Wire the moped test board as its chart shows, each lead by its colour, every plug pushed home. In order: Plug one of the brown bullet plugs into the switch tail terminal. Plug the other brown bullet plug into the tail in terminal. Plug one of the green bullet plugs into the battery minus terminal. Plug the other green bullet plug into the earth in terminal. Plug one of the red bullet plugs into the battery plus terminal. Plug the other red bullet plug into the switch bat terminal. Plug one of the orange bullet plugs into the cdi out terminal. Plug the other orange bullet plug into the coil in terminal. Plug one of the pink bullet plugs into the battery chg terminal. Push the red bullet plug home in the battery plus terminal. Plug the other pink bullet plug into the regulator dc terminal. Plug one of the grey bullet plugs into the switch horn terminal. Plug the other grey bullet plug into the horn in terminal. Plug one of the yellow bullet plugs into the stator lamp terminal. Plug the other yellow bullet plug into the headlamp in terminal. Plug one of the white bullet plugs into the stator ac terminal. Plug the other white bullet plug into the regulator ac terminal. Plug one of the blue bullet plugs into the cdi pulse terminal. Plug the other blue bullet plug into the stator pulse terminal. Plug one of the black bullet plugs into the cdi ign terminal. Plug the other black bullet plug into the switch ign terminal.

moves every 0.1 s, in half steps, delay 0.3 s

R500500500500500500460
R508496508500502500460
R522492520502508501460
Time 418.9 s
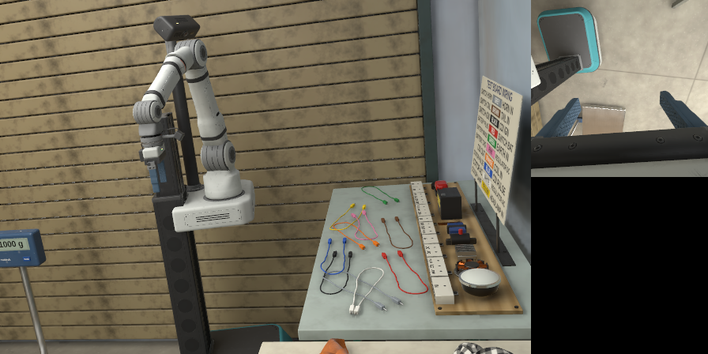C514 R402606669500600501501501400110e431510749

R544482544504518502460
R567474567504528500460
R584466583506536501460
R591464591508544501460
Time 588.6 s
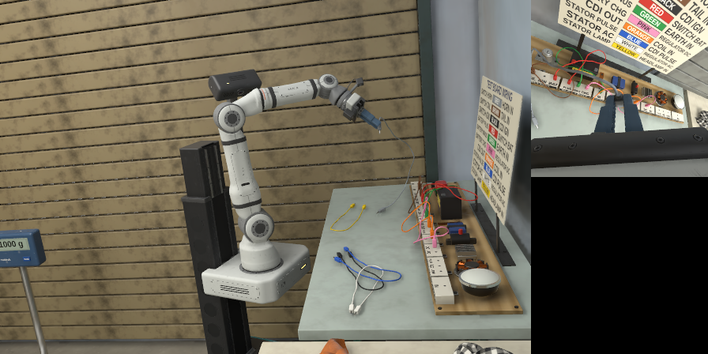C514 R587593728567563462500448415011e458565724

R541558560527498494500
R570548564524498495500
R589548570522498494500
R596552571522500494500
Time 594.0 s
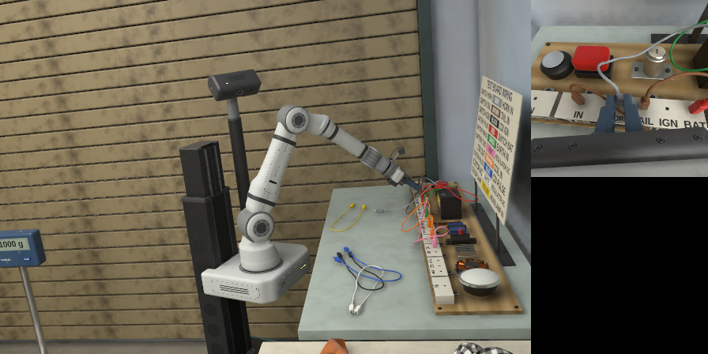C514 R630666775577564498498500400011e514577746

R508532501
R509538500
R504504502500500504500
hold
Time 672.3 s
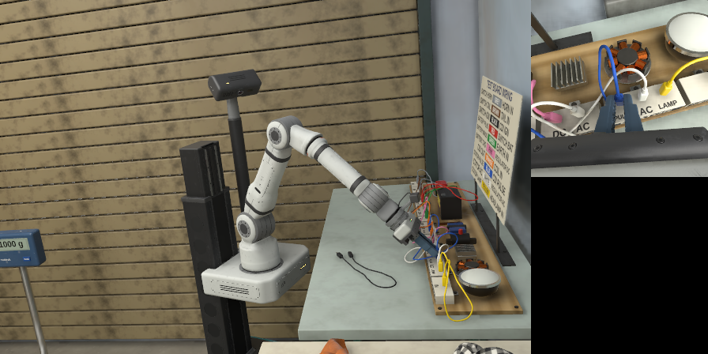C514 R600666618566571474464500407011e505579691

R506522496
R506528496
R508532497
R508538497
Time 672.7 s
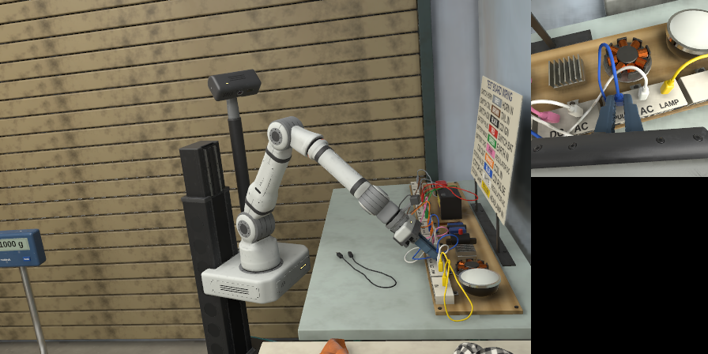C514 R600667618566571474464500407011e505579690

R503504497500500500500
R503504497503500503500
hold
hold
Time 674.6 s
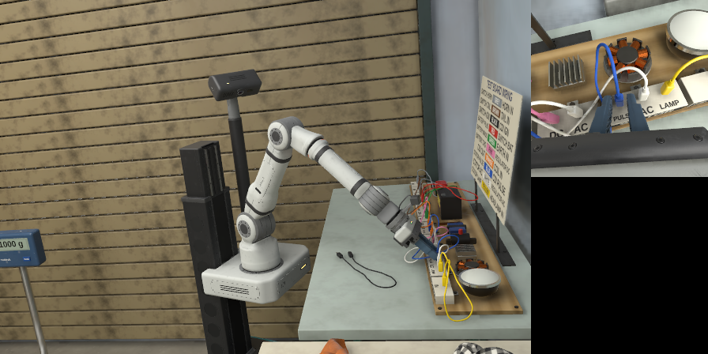C514 R600667618566570474464500407020e505579690

R432408525525514518500
R424416530539524526500
R422434529547532532500
R421448531548534534500
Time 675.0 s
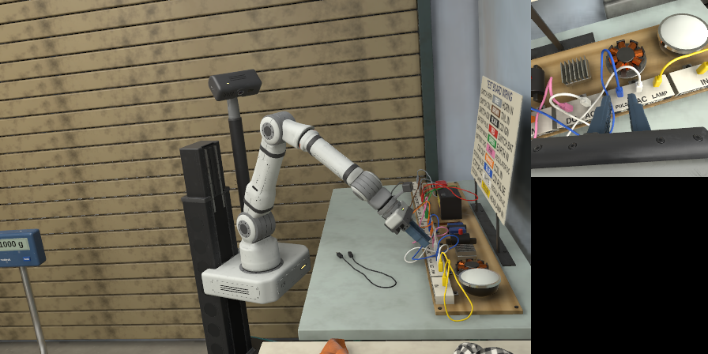C514 R593655620562574476461504408026e499575695

R424462534550534535500
R426478539550534535500
R429492543550534535500
R431504546550532535500
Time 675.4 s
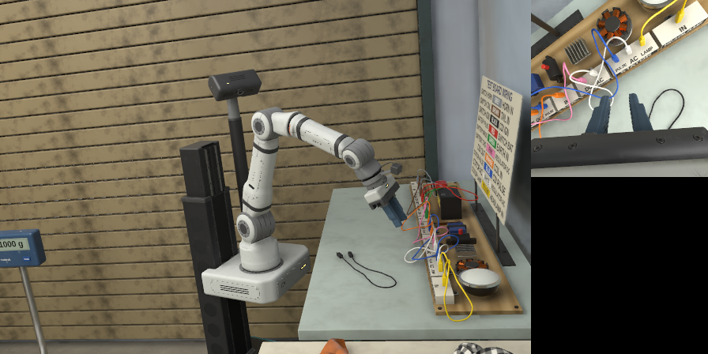C514 R576642626540591492439520423026e493571701

R436518546553532534500
R440528546553532534500
R445540546551532533500
R449550545551532533500
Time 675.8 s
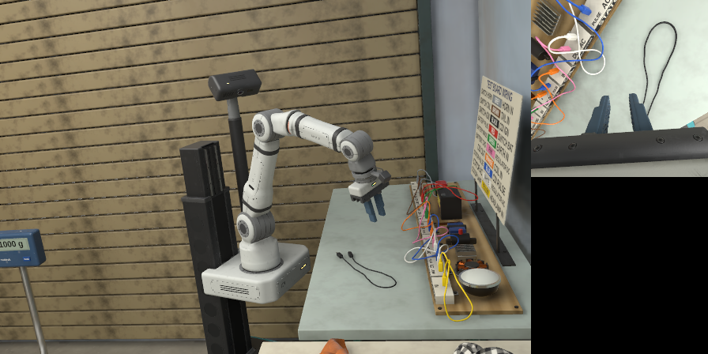C514 R562640635518597518417524449026e493572698

R455564543551532533500
R461574539549532533500
R469580535540528529500
R479578528531520520500
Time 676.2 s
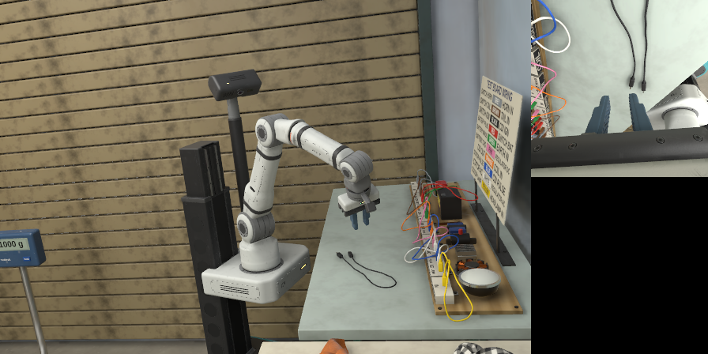C514 R550649644503587549404516478026e495575691

R489562519519512513500
R495544511
R498522504
R499510502
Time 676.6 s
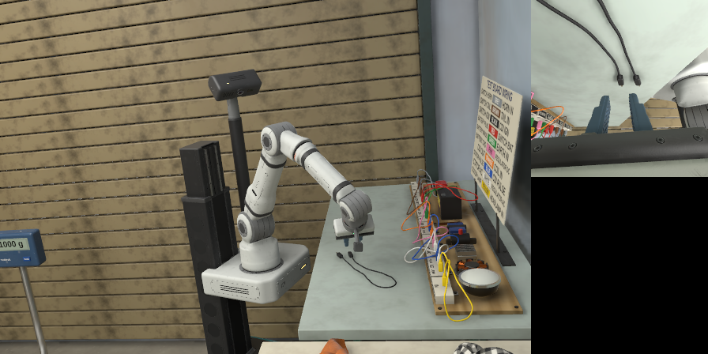C514 R544665651499571570400501498026e499581681

R500502500500500500500
hold
R500498500500500500495
R501506518500496500500
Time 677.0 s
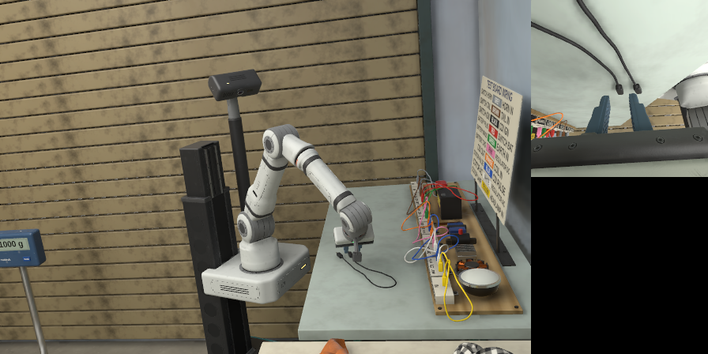C514 R544670652499570571400499499026e500583679

R504518545500492500500
R504526554500488500500
R501528542498486499500
R500526524498490499500
R499522513500496500500
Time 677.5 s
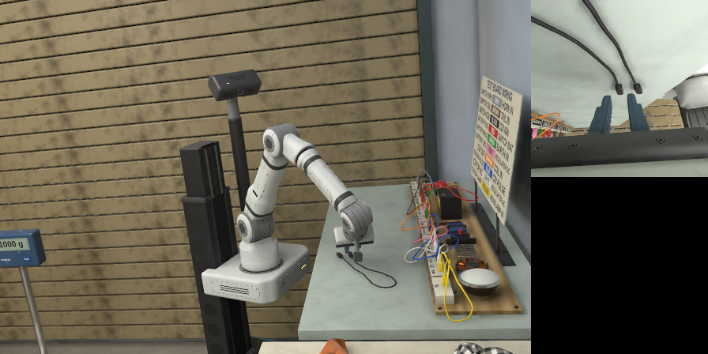C514 R544671656497570571400499497021e501582681

R499514506
R499506502500500500479
hold
R500500500
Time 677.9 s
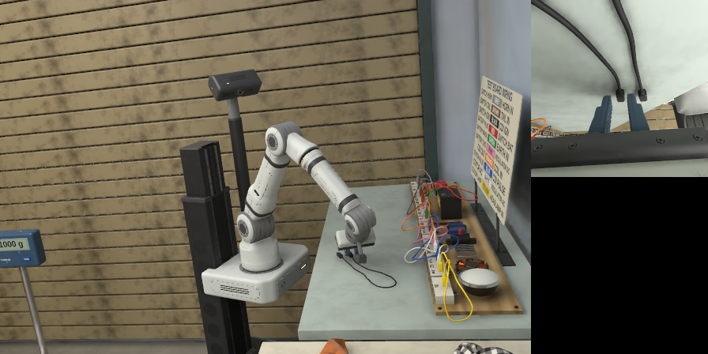C514 R544677663492571570401499490021e503582683

hold
hold
R502490501
R502474501
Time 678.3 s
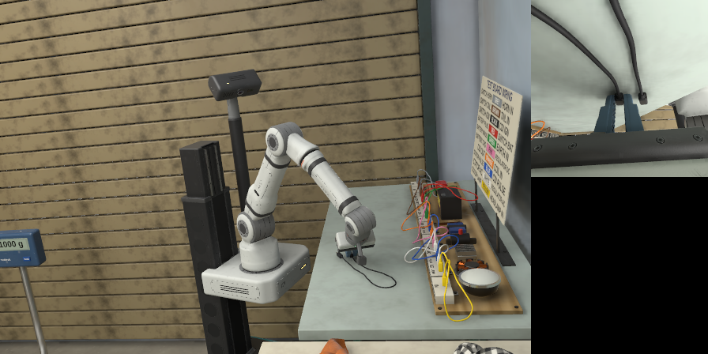C514 R544678663492570571401499490011e503582682

R510448507497498497500
R523424512493492490500
R544412524485482480500
R562414532473470468500
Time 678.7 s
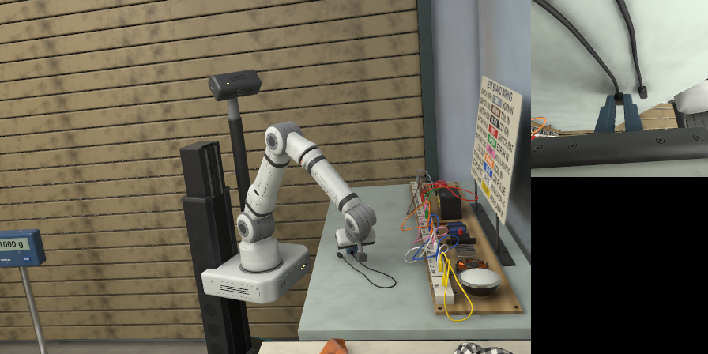C514 R545674663492571570401499490011e502581683

R575426538466462459500
R580440537461458454500
R581456536462458453500
R579466535462458453500
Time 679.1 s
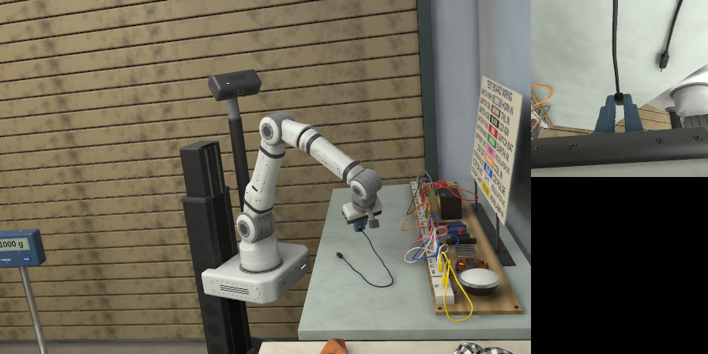C514 R555657668495581558405514473011e499575695

R580474531462458453500
R580478531460458452500
R583482530460458452500
R583486530460458452500
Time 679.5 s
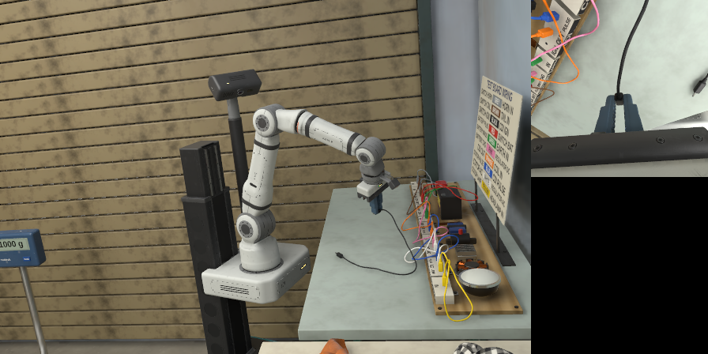C514 R572648676511593535426531440011e494570708

R588492528462458453500
R592496530462458453500
R596506529462460453500
R599518528461460454500
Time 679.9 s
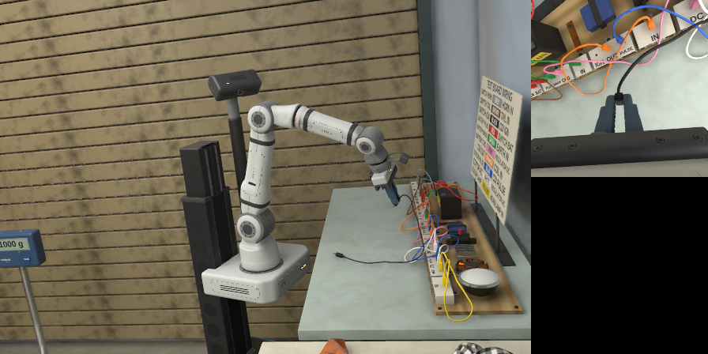C514 R589645682535592515461529413011e489567716

R590534524468466459500
R572548516474472469500
R545558507483482479500
R526560501491492490500
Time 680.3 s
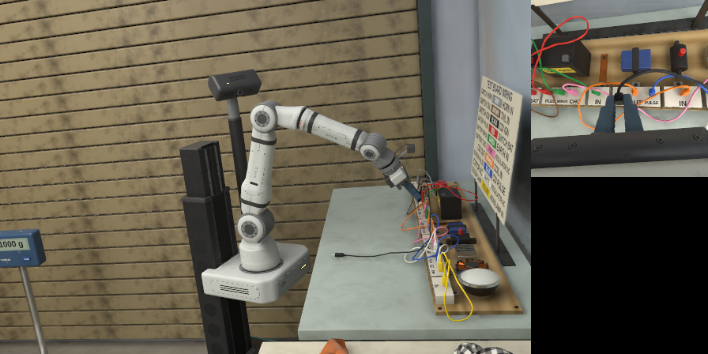C514 R610646689561579506496511401011e491568718

R509554500
R497540501
R486524502
R479512504
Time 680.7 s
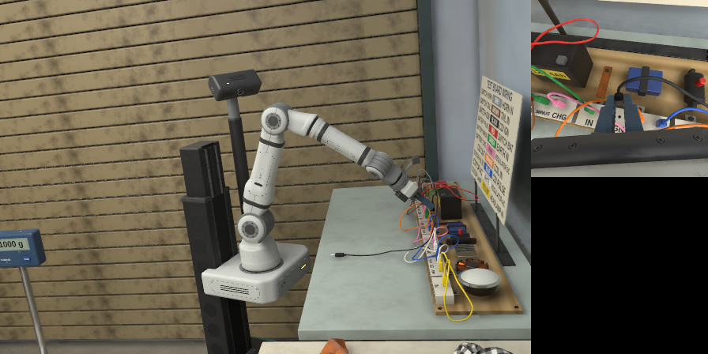C514 R618658691570571506508500400011e500570716

R481504505
R490500502
hold
hold
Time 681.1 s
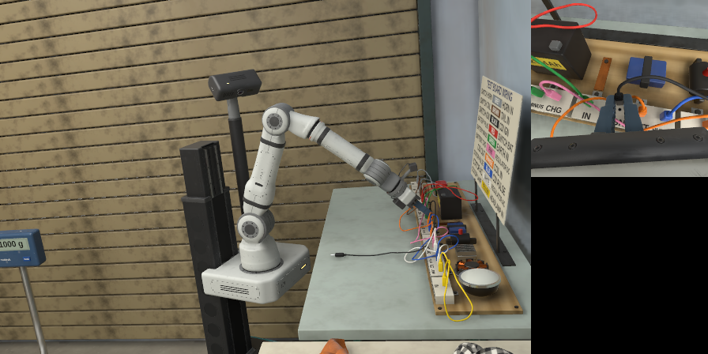C514 R615662691570571506507500400011e501571716

hold
R503504499
R507506499
R504506500
R497504501
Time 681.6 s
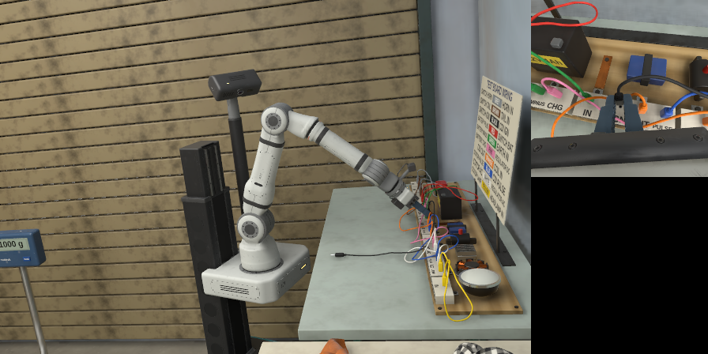C514 R615662692570571506507500400011e500570716

R478502506
R462500507
R457498509
R462500507
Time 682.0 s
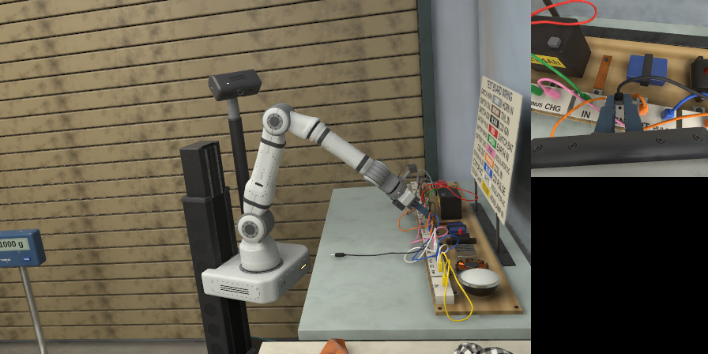C514 R615663692570571506507500400011e501571716

R479502504
R496500500
R521496496
R538494493
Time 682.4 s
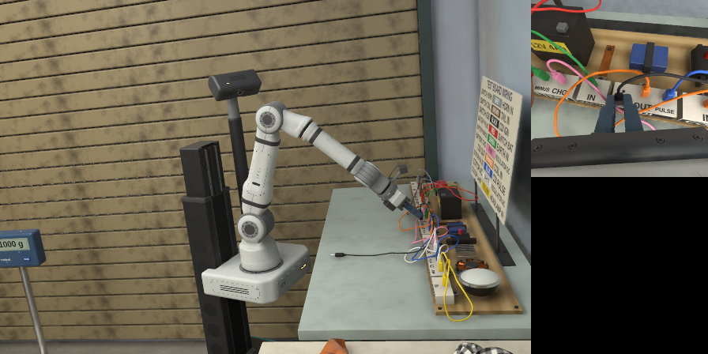C514 R607663693570571506507500400011e495569718

R539494491
R531496494
R516496498
R506498501
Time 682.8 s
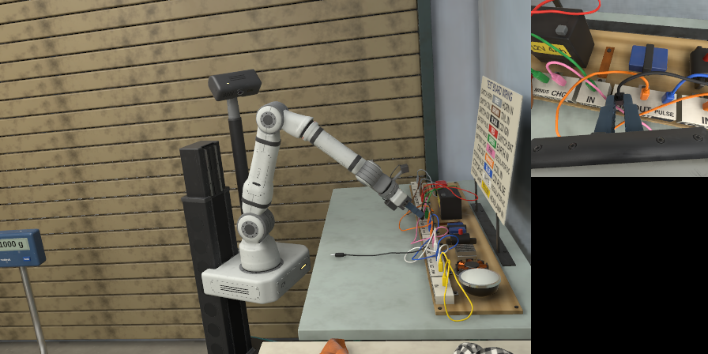C514 R609663693570572506508500400011e497569717

hold
hold
hold
R498504499
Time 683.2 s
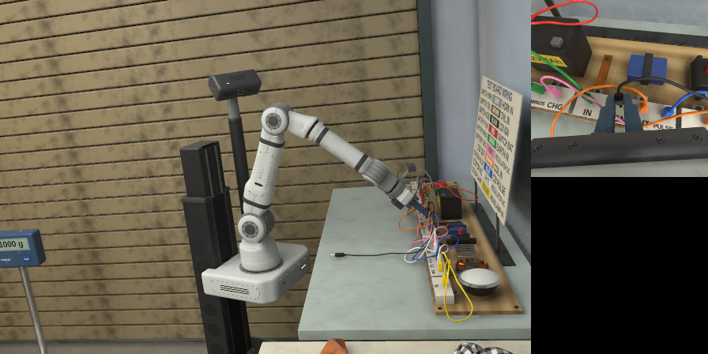C514 R615662692570571506507501400011e500570716

R498510499
R500512500
R500512500
R500512500
R503516499
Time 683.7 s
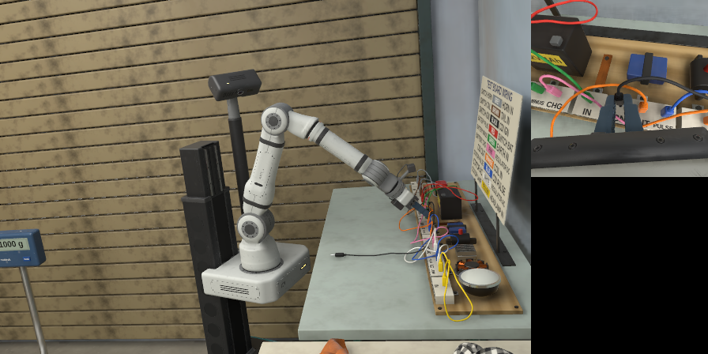C514 R614663692570571506507500400011e500570716

R503516499
R504516500
R504518500
R504522500
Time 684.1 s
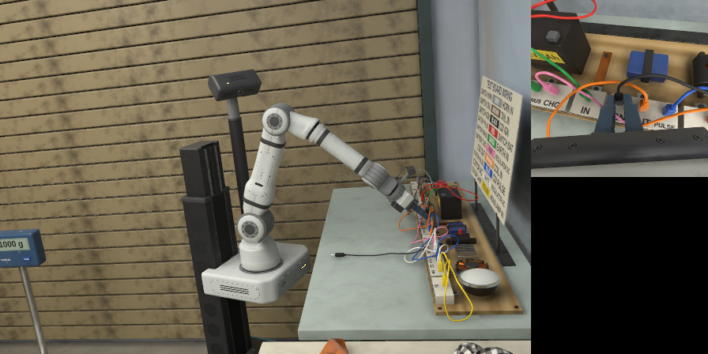C514 R614665692570571506508501400011e501571715

R506524501
R507526499
R507526499
R509530500
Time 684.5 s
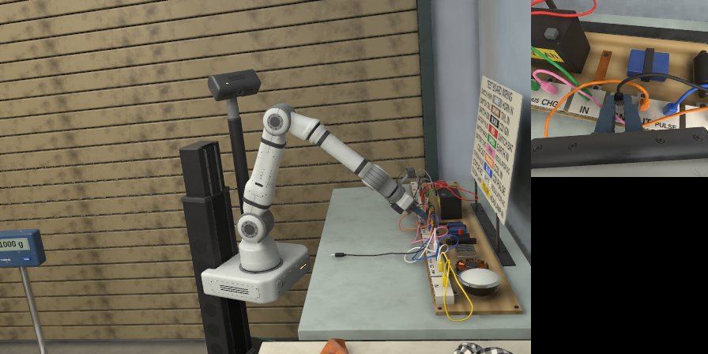C514 R614666692571571506508500400011e502571715

R509534500
R504504500501500503500
R504504500500500504500
hold
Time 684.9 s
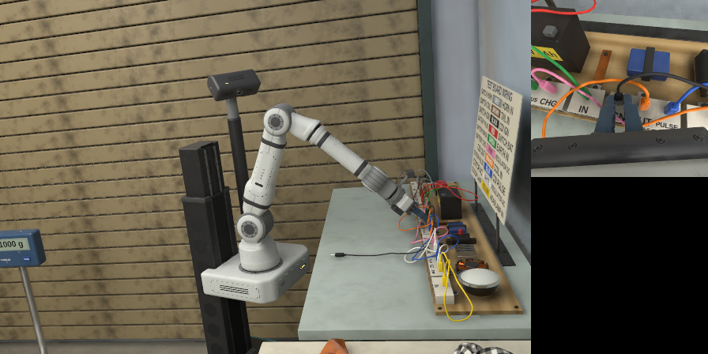C514 R614667692571570506508500400011e503571715

hold
hold
hold
R500500500
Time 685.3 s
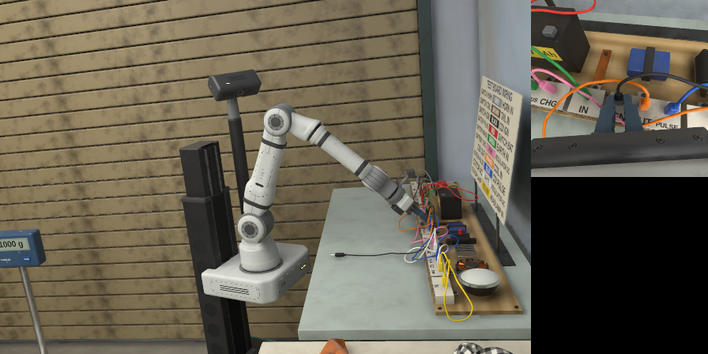C514 R614667692570571506508500400011e502571715

hold
hold
hold
R500500500500500500510
R500500500500500500509
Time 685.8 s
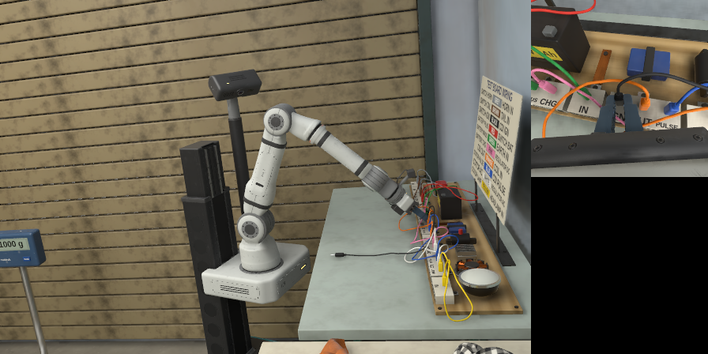C514 R614667692570571506508500400011e502571715

hold
hold
R498498499
R492486499499500502500
R481468498
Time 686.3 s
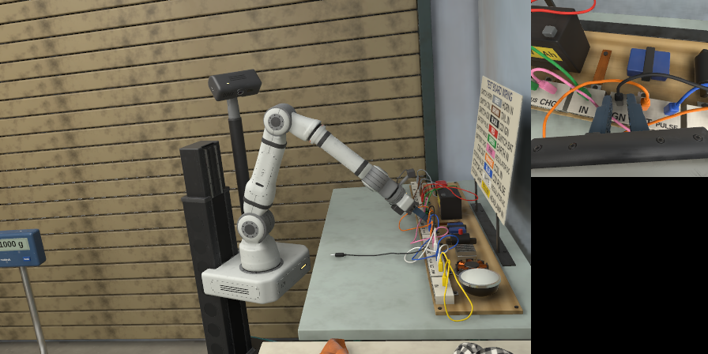C514 R614667692570571506508500400020e502571715

R461438500502498501500
R440416502507494505506
R419408499516484514500
R408416496524476526500
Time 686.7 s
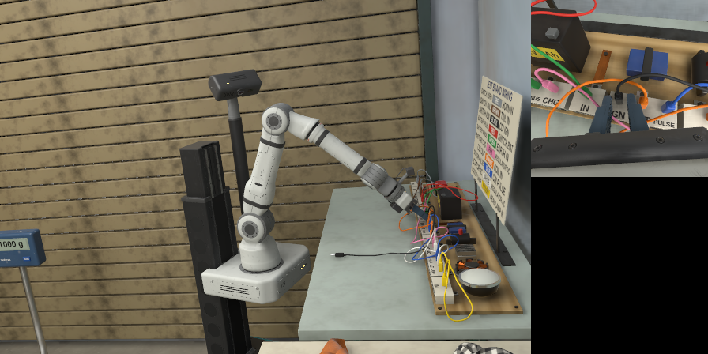C514 R613664691570571505508500400020e499570716

R397434485528474541500
R393452475527476553500
R396476463520482564500
R399494456515488570500
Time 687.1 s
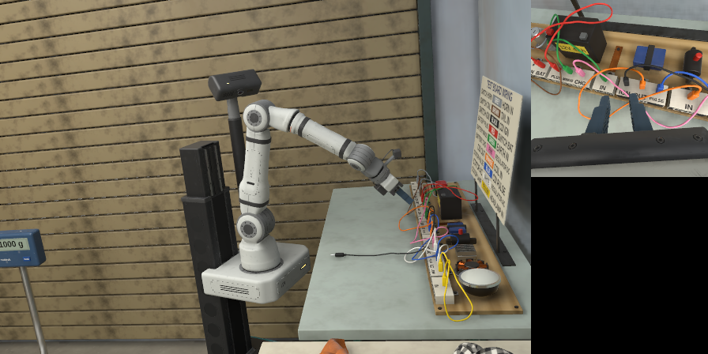C514 R597647691562576519517511402026e484566719

R410508451507494573500
R420520447500498574500
R430532450492502573500
R437540450486506572500
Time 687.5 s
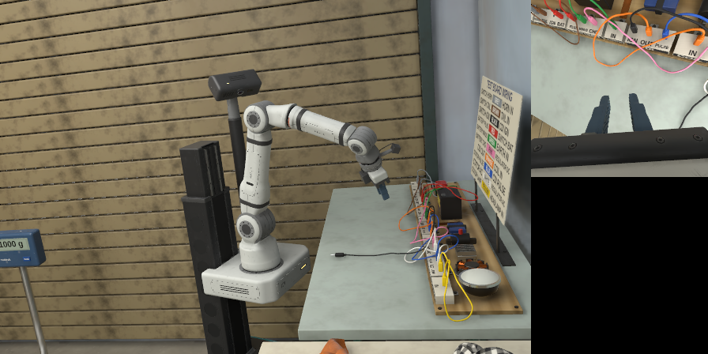C514 R576640684523590537519533408026e487567715

R442546453480510570500
R449556453476512568500
R451566457474514565500
R457574464472512560500
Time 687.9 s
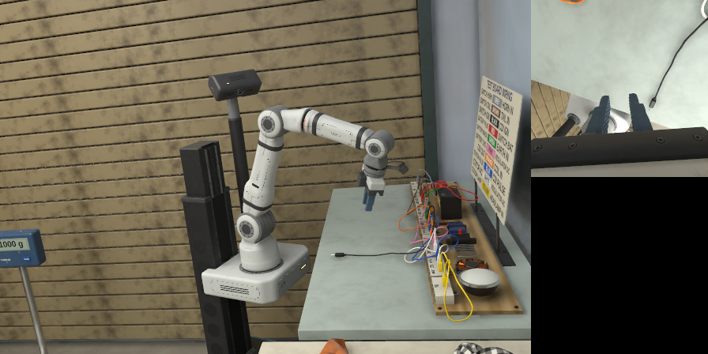C514 R560645673476591533499534406026e499572706

R467574477476510544500
R477566488483506528500
R485548495490502513500
R492530499
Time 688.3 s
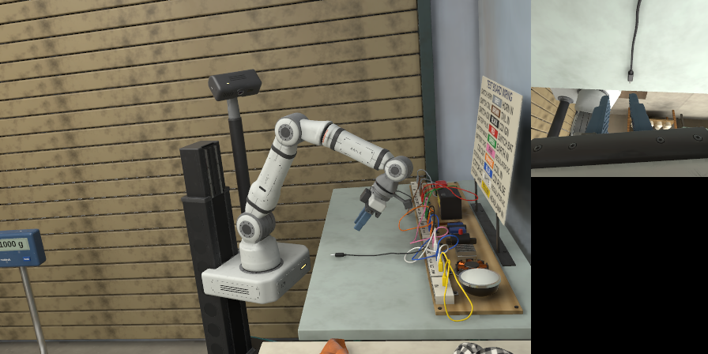C514 R550658664439577521479510403026e513579699

R497512501500500500500
hold
R500500500
hold
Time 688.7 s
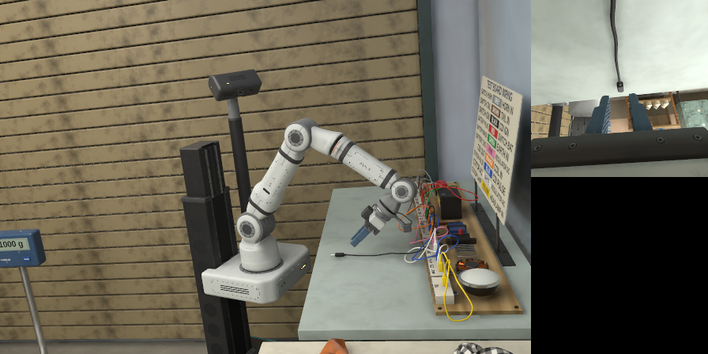C514 R547669663430570516476499403026e518583697

R493502501500500500495
R470514509
R449524512499500497500
R450530513
R468528508
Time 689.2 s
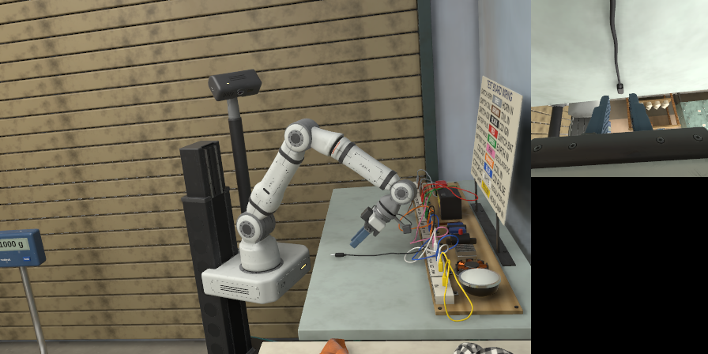C514 R546669663430570517476499403026e518583697

R483526503
R490518502
R497510503
R500504500500500500479
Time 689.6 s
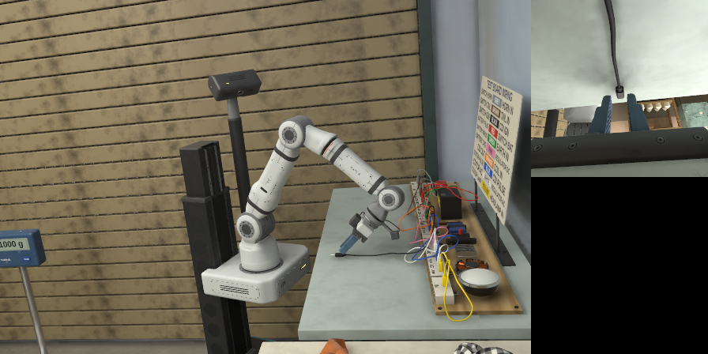C514 R537675665431571517476499403021e514580698

hold
hold
hold
R499496502
